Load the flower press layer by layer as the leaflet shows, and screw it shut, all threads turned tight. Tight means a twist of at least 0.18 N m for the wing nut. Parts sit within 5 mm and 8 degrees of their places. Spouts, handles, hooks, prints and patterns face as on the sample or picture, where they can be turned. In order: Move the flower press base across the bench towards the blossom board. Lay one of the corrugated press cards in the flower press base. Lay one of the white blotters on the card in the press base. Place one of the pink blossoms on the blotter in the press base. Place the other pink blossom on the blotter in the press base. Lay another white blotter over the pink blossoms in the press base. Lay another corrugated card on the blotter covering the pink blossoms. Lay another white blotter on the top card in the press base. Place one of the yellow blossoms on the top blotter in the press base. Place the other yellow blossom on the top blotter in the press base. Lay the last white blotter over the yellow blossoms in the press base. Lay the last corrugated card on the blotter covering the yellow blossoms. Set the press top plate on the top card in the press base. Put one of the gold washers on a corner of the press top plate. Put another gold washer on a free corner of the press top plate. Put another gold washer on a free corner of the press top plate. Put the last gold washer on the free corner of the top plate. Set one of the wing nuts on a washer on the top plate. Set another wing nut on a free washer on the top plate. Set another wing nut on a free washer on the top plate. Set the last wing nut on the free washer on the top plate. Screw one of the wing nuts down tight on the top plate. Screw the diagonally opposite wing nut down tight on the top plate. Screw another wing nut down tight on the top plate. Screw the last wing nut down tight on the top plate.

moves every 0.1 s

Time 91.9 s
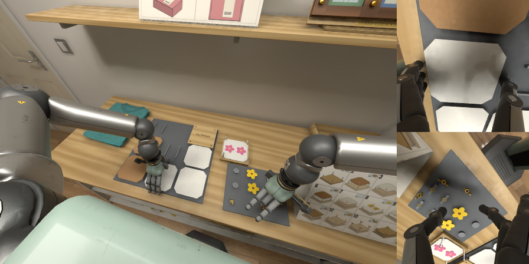C549 R570649295500600500419500442062t500459645i523602630m500539646r477603629e627541266 L456669325502600500523500597126t500582641i523420643m500420644r477421643e393558320 E519549

hold
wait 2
Lt500496502i500503502m500506503r500501501
Lt500495503i500505503m500508503r500503502
Li500505503m500507502
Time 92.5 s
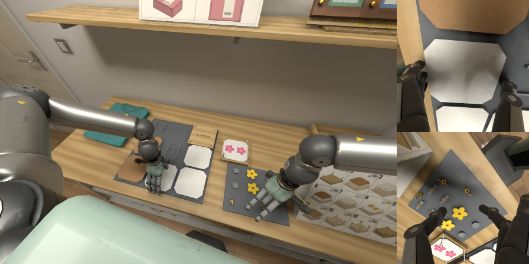C549 R570649295500600500419500442062t500459645i523602630m500539646r477603629e627541266 L456669325502600500523500597126t500581642i523421644m500423645r477421643e393558320 E519549

Lt500495503i500506502m500501501r500504503
Lt500494503i500501500m500499500r500504502
Lt500494502r500505501
Lt500493502i500499500r500501500
